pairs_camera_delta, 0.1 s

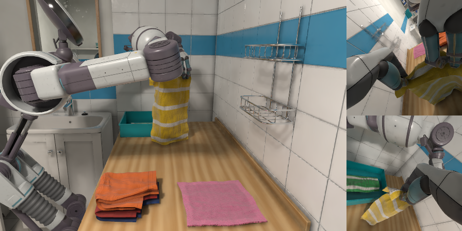R -82 -221 1364, 20 91 37, 49 -42 77, 0, tips 21 42 154, 29 62 155, 5 63 154. L 61 -222 1382, 18 97 16, -38 -8 92, 2, tips 18 -40 153, 26 -61 154, 6 -64 155. Base. Camera 543, 1 -96 -26

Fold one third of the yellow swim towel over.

R: position x=+4 y=+27 z=-20 rotation rx=-0.5 ry=-0.7 rz=+0.8 grip=-1 thumb thumb_x=+3 thumb_y=+31 thumb_z=-11 index index_x=-1 index_y=-19 index_z=-7 middle middle_x=+1 middle_y=-6 middle_z=-3 | L: position x=+5 y=+27 z=-20 rotation rx=+0.5 ry=-0.3 rz=+1.0 grip=-2 thumb thumb_x=+6 thumb_y=-29 thumb_z=-10 index index_x=+3 index_y=+18 index_z=-7 middle middle_x=+1 middle_y=+8 middle_z=-4 | base forward=+0 left=+0 turn_left=+0.0
